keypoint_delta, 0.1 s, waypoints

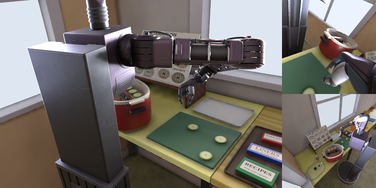R 164 480 899, -10 98 -19, -90 -1 43, 11, tips 13 22 105, 13 56 107, 5 36 61, -8 34 54, -18 33 49. Base. Camera 628, -3 43 90, 100 8 0

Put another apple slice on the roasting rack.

R534574483526499487478500512t500482499i499519499m500500501r500500500l500500501 B500500500
